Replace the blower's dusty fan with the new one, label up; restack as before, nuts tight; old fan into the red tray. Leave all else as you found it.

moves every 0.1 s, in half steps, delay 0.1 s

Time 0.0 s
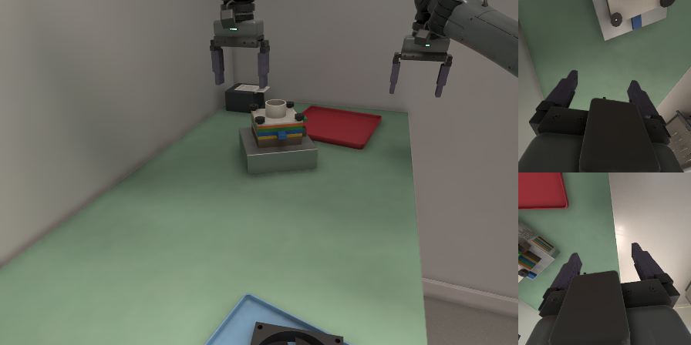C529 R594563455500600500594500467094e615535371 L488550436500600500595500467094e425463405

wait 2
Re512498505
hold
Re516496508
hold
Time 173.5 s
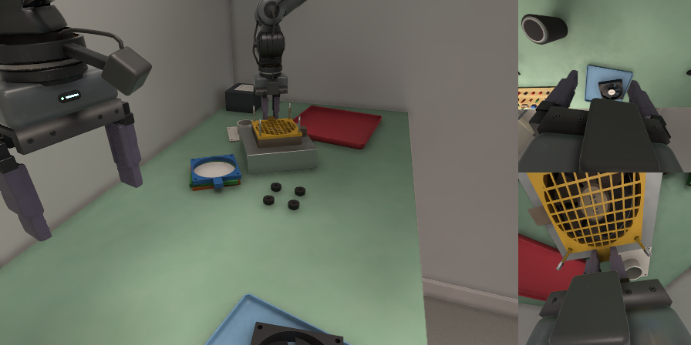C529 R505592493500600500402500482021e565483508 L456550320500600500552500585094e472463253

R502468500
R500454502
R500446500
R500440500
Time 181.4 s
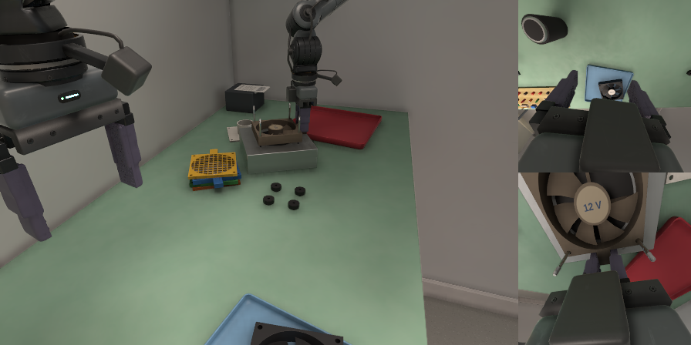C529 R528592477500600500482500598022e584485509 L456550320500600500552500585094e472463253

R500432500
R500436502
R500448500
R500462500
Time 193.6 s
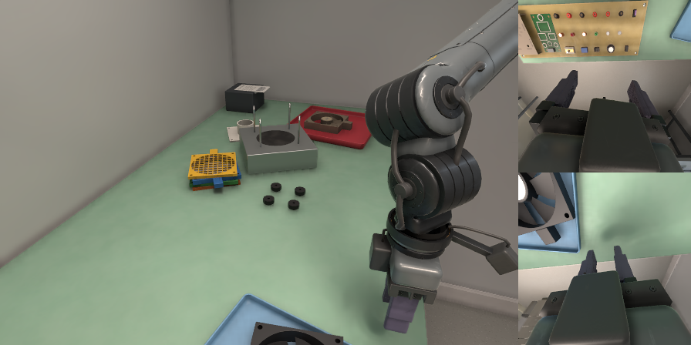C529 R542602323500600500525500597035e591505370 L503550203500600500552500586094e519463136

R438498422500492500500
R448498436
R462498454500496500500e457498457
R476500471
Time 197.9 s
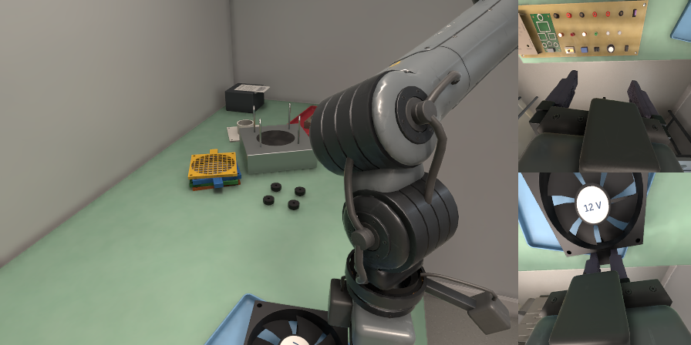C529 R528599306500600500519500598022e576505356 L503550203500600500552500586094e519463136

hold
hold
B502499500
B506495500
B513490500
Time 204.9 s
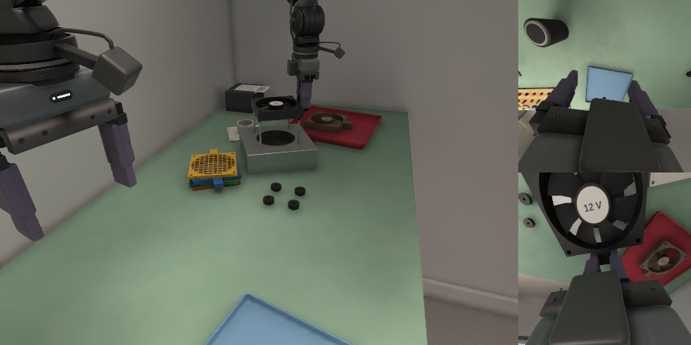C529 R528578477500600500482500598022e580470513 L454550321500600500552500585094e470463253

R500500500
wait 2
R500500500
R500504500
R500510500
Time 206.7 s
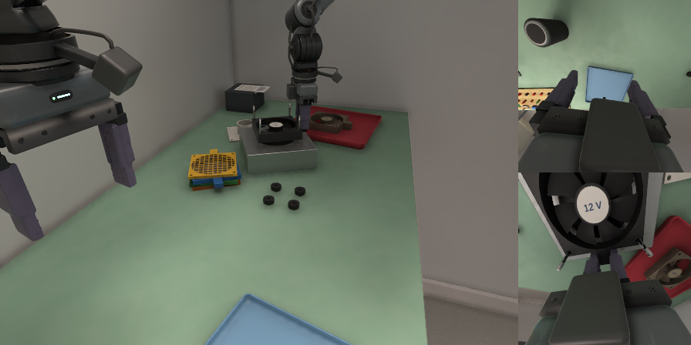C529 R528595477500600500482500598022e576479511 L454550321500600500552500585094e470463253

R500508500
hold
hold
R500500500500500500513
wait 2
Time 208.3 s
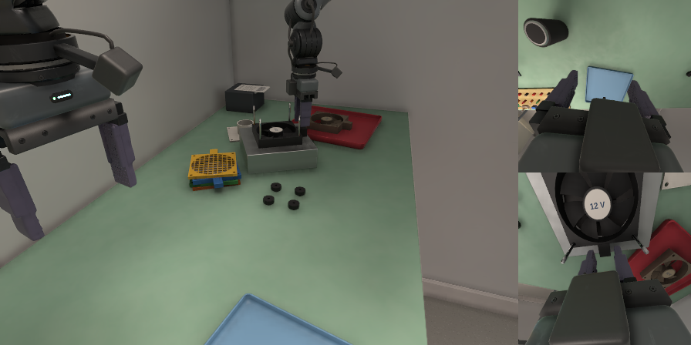C529 R526585476500600500465500594035e575473512 L454550321500600500552500585094e471463253

R414462484500416498500
R399484481500414498500
R394500480500416500500
R398518479500416500500e397498465
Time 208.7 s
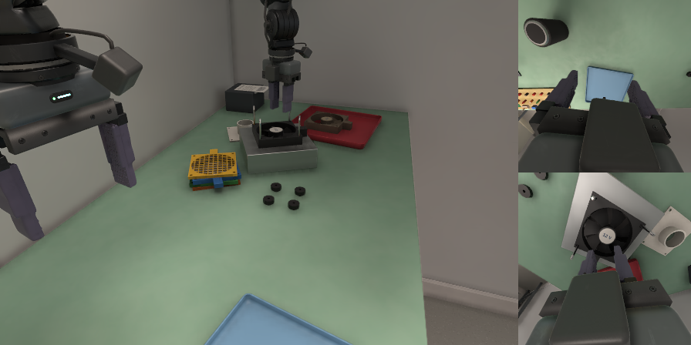C529 R506578473500600500416500554035e554470508 L454550321500600500552500585094e470463253

R401530481500416500500
R403538482500426502500
R407546481500442502500
R412550484500466500500
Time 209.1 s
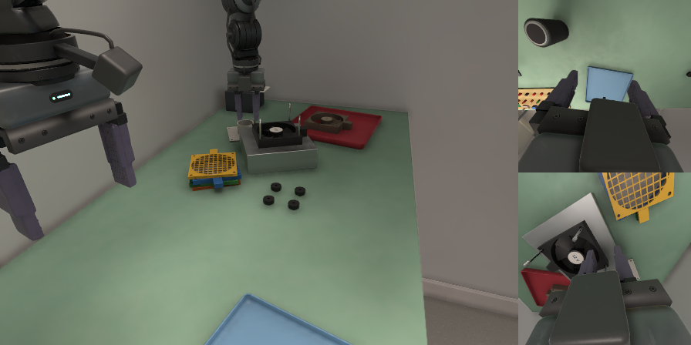C529 R484585468500600500400500498035e533473496 L454550321500600500552500585094e470463253

R416550485
R433542487
R451530491
R468518497
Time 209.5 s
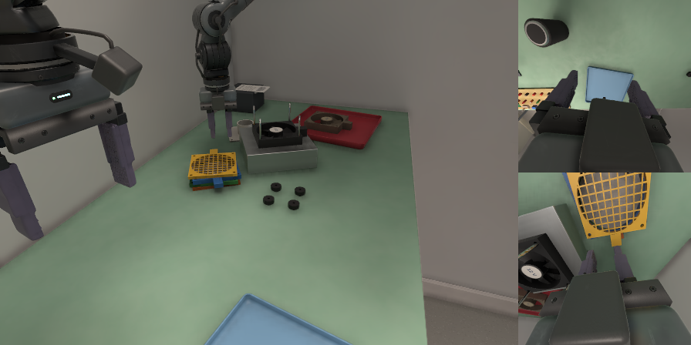C529 R467595464501600499401501488035e521481483 L454550321500600500552500585094e470463253

R483512498
hold
R498502500
hold
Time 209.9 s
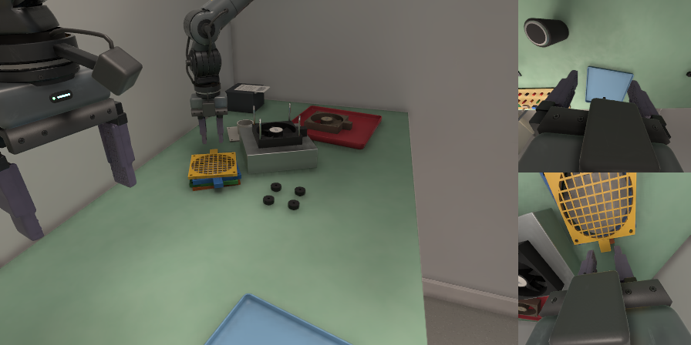C529 R464597464500600500401500488035e520482481 L454550321500600500552500585094e471463253

hold
hold
hold
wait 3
R500512500
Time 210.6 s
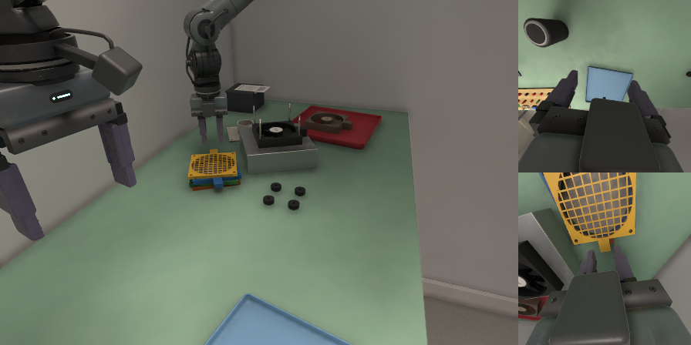C529 R464598464500600500401500488035e520482481 L454550321500600500552500585094e471463253

R500526502
R500534500
R498532500500502502500
R500524500
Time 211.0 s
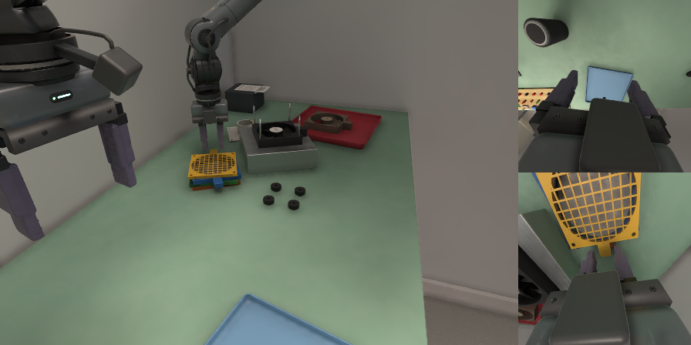C529 R464604464500600500401500489035e519487478 L454550321500600500552500585094e471463253

R500516502
hold
hold
hold
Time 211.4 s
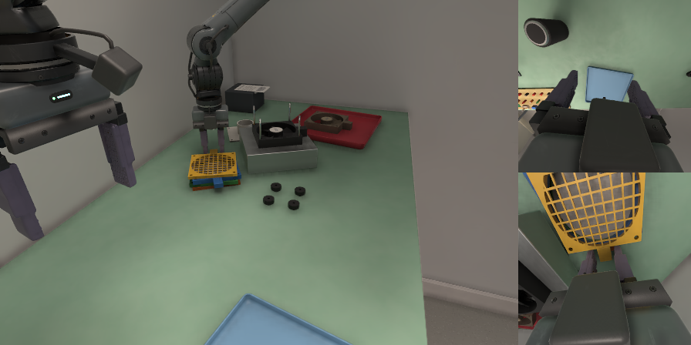C529 R464606464500600500401500489035e519489477 L454550321500600500552500585094e471463253

R500500500500500500465
hold
hold
hold
hold
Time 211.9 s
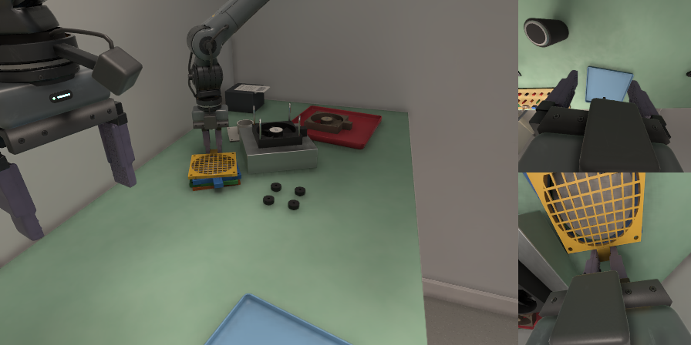C529 R464606464500600500401500489021e519489477 L454550321500600500552500585094e471463253

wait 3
R500494500
R500484500
R500462502500498500500e500468516
R502440501
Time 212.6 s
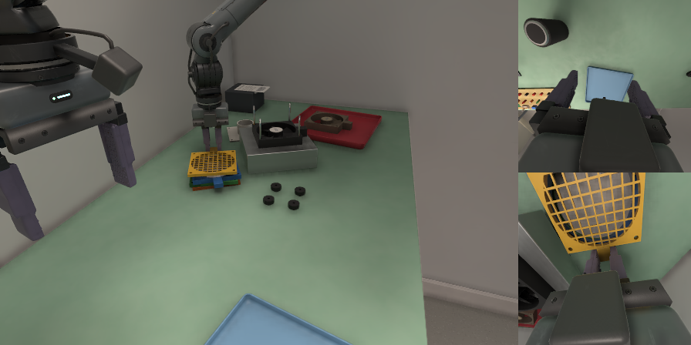C529 R464600464499600500401499488021e520485479 L454550321500600500552500585094e471463253

R510418508500498500500
R524408515
R537412526500498498500
R552424535500496498500
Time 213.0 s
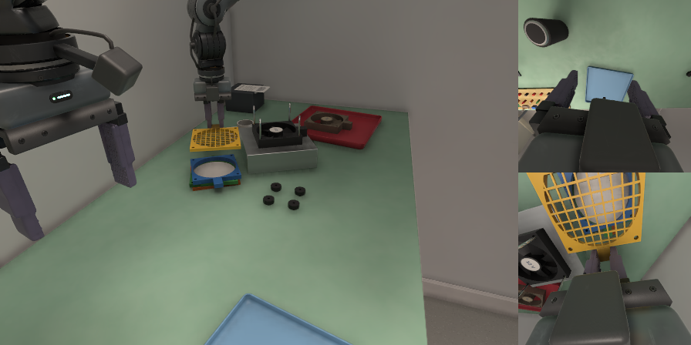C529 R469583468499600501401499487021e526472491 L454550321500600500552500585094e471463253

R568444543e565452558
R579464553500498498500e573460554
R583484556500496498500
R585496556
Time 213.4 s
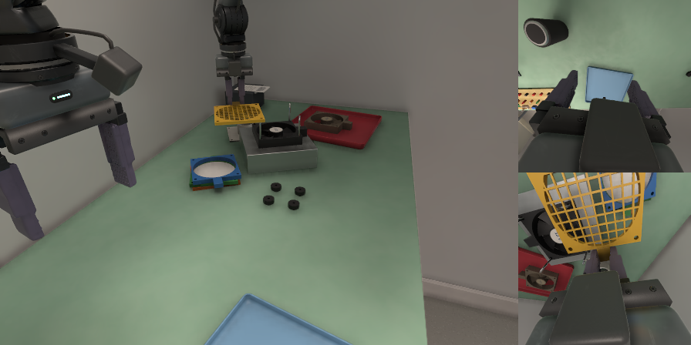C529 R485574479500600501401500484021e542464503 L454550321500600500552500585094e471463253

R585502554500498500500
R578502551
R562506543498498500500
R544510530
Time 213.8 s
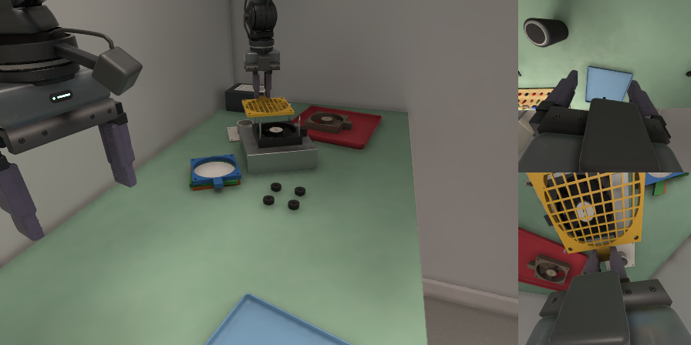C529 R503575491500600500401500483021e559463510 L454550321500600500552500585094e471463253

R525512517
R508512506e500500500
R500508502
hold
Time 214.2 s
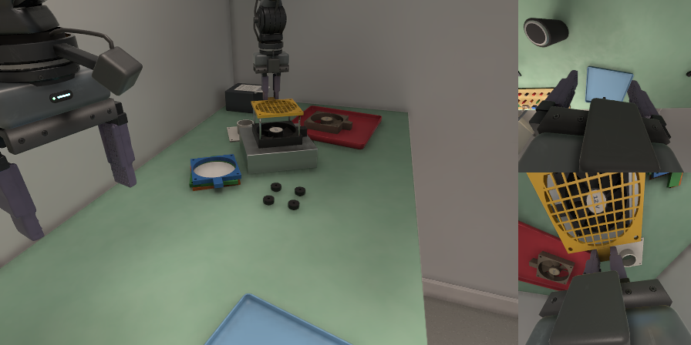C529 R505577493500600500401500483021e562463511 L454550321500600500552500585094e470462253

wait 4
R500498498
hold
hold
hold
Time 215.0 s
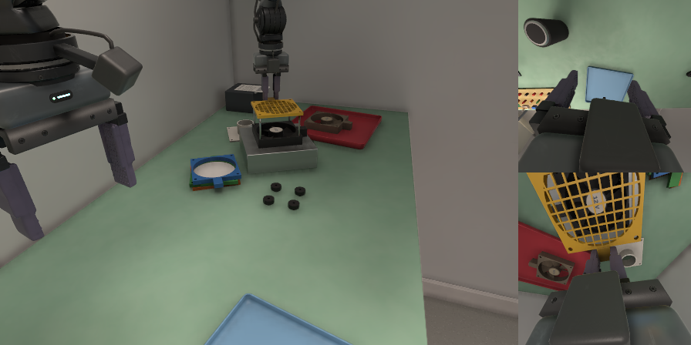C529 R505577492500600500401500483021e562463511 L454550321500600500552500585094e470462253

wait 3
R499502502500498500500
hold
R500504500
R500508500
R500512500
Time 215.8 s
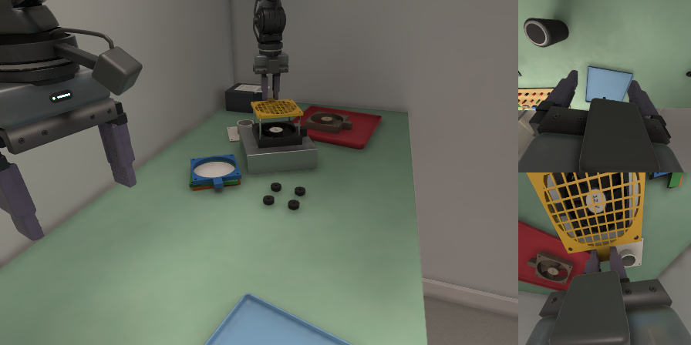C529 R505578493500600500402500482021e561463511 L454550321500600500552500585094e470462253

R500514500
R500510502
hold
hold
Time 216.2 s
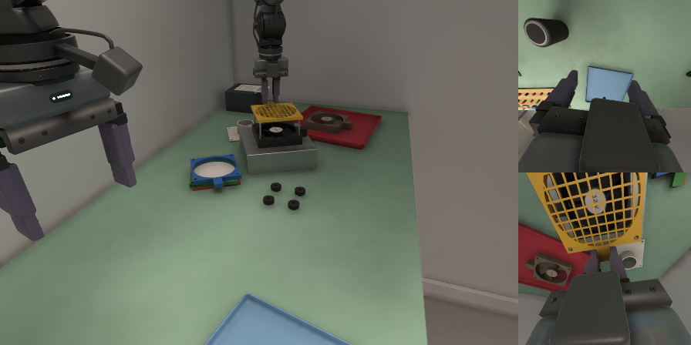C529 R505580493500600500402500482021e560464510 L454550321500600500552500585094e470462253

hold
R500502500
R500504500
R502510500
R500512500
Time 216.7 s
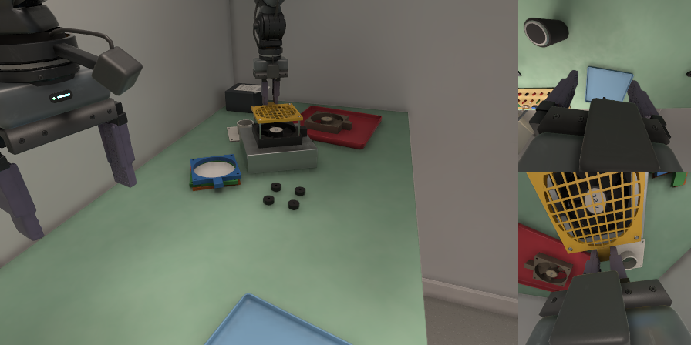C529 R505581493500600500402500482021e560465510 L454550321500600500552500585094e470462253

R500508500
hold
hold
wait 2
R500514500
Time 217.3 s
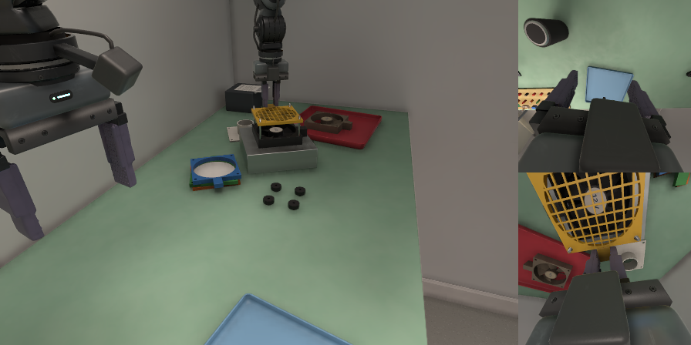C529 R505582493499600500402499482021e560466510 L454550321500600500552500585094e470462253

R500528500e499532496
R500536498
R500536500
R498528500
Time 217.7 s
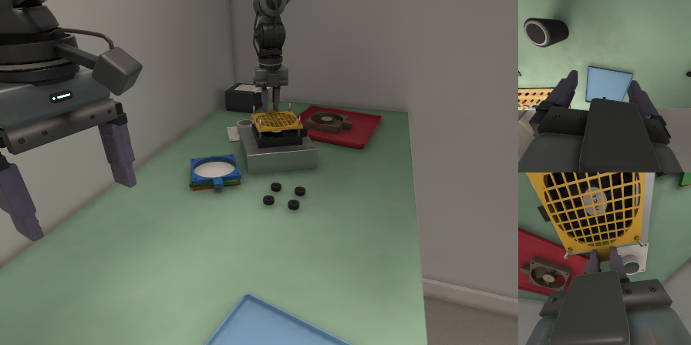C529 R505589493500600500402500482021e559472509 L454550321500600500552500585094e470463253

R500518500
R500508500
hold
hold
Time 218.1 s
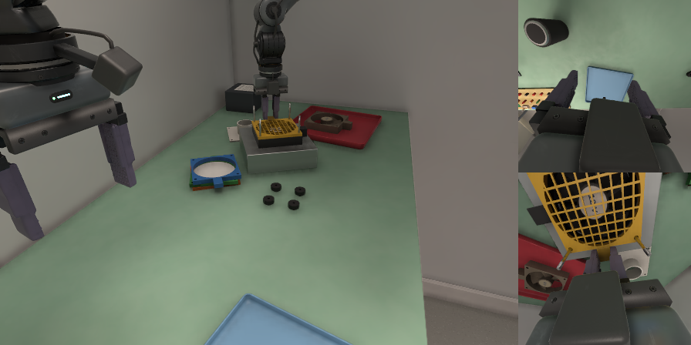C529 R505592493500600500402500482021e558473509 L454550321500600500552500585094e470463253

R500500500500500500514
hold
hold
hold
hold
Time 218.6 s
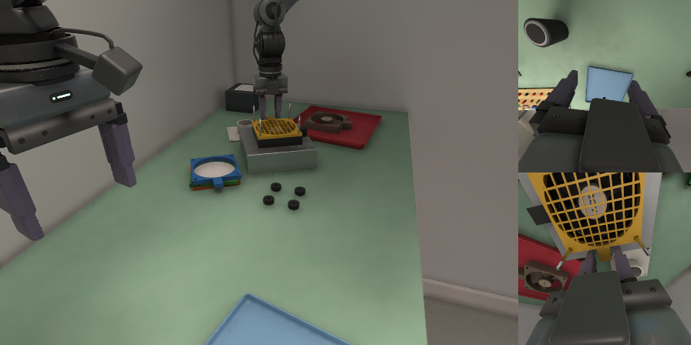C529 R505592493500600500402500482035e558473509 L454550321500600500552500585094e470463253

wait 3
R502486500
R500470500500494500500
R497444497500464500500
R492424485500432500500
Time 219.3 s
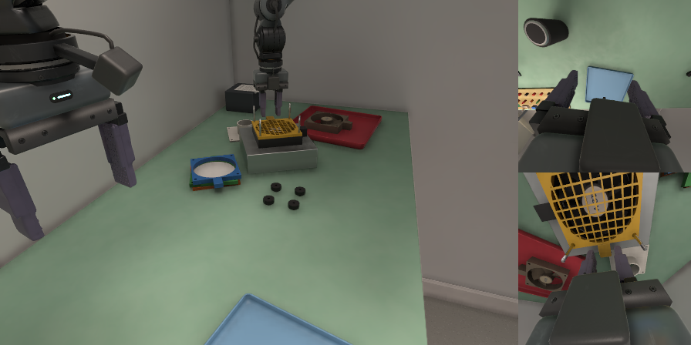C529 R505583492499600500407499463035e560469510 L454550321500600500552500585094e470463253

R482416467500414500500e486442501
R473422447500406498500e466444494
R462444429501402498500e445458486
R457468416500402500500e430472476
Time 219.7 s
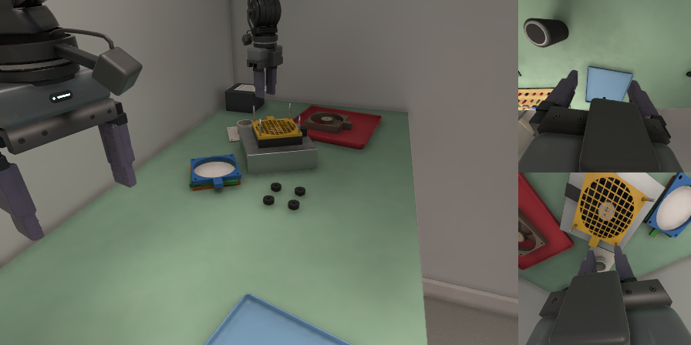C529 R499569482500600500447500415035e554458509 L454551321500600500552500585094e470463253

R453488406500402500500e418480466
R451506407500402500500
R454528410500402498500
R457542414500402500500e421534447
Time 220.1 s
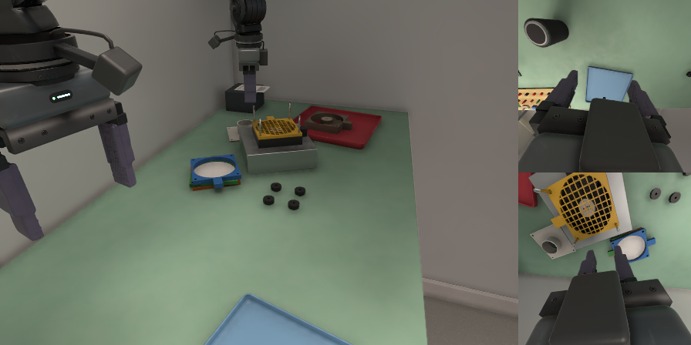C529 R488571459500600501529500404035e534456499 L454550321500600500552500585094e470462253

R458552418500402500500e432542447
R461560423500402500500e432544438
R462564427498402500500e439550436
R464568428498404500500e452562438
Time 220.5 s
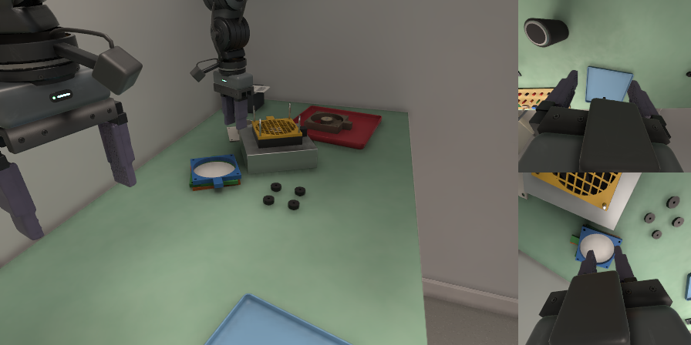C529 R479585441501600500587500450035e519467485 L454550321500600500552500585094e470463253

R467568432500406500500e457558434
R466564434500408502500e463556433
R471554447500426502500e471546439
R481540463500446500500
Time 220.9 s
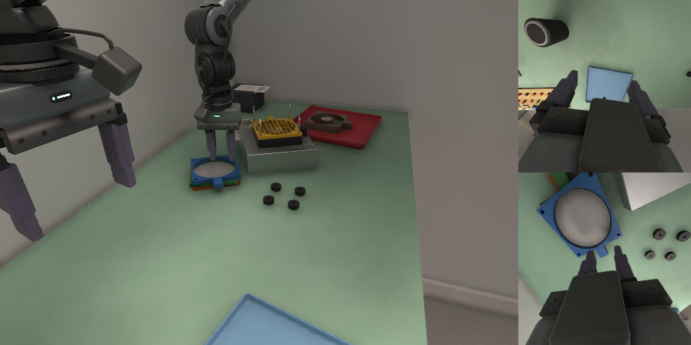C529 R473598428500600500600500510035e511479470 L454550321500600500552500585094e470463253

R486524477500464500500
R492512485500480500500
R497506495500490500500
R500502500
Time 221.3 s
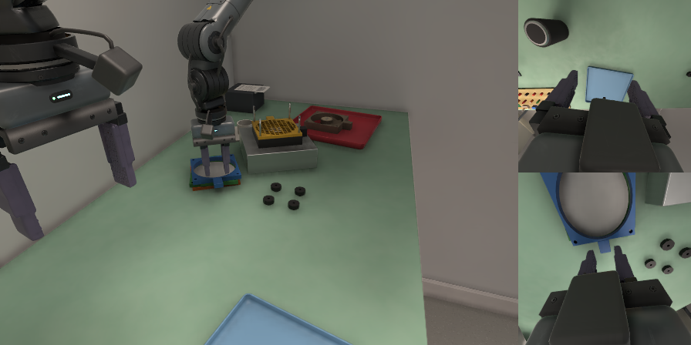C529 R471601425500600501597500524035e509481464 L454550321500600500552500585094e470463253

hold
hold
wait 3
R502500501
hold
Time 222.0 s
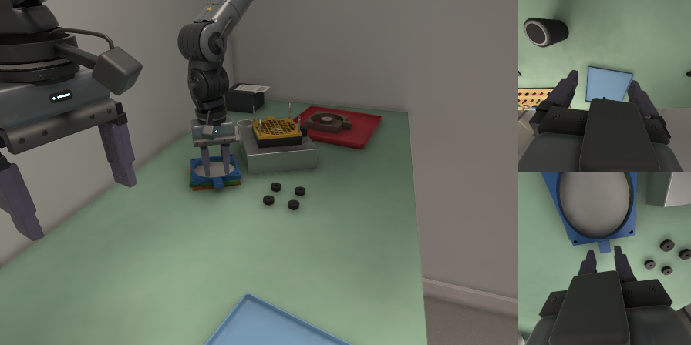C529 R472601426500600500597500524035e509480465 L454550321500600500552500585094e471463253

hold
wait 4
R498514499
R498526499
R500532498498502500500
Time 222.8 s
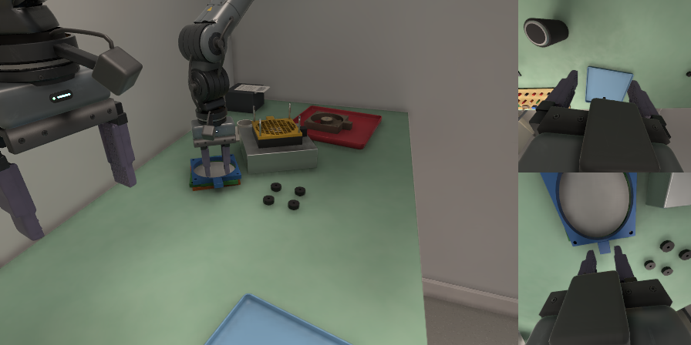C529 R471603426500600500597500524035e509483464 L454550321500600500552500585094e470463253

R500532500
R500526500
R500516498
hold
